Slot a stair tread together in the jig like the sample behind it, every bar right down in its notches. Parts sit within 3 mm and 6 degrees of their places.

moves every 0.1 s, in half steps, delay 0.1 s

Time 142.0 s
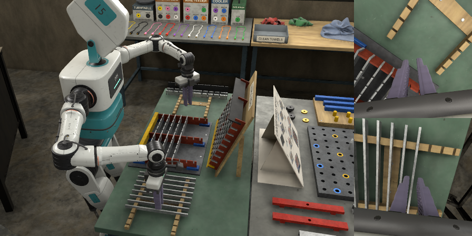C533 R476756495500600500478500402018e403681483 L509746674500600499581500558018e465680735

L518500593502464500500e460494535
L516500593502464500500e460494531
L516500593500464500500e464498526
L516502593500464500500e467500522
L516500593502466500500e471500518
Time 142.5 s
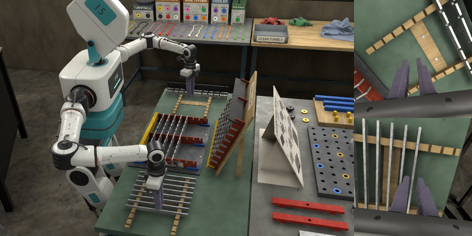C533 R476756495500600500478500402018e403680483 L514746699500600500556500583018e453679744

L516504591502466500500e477498516
L516514587500466500500
L513524571500470500500
L509530544502478500500
L505524520502486500500
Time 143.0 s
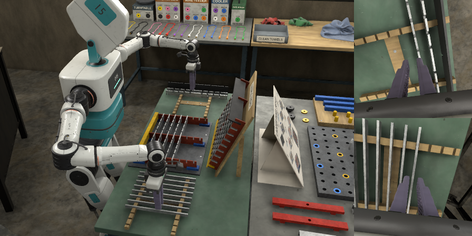C533 R476756495500600500478500402018e403681483 L518750724500600499525501597018e447680748

L502512506
hold
hold
L500522500
L500546500500500498500
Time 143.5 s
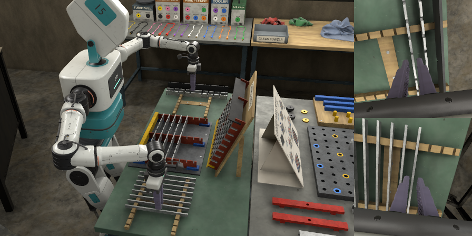C533 R476756495500600500478500402018e403681483 L519753726500600500521500598018e447681748

L500552500
L500540500
L500522500
hold
hold
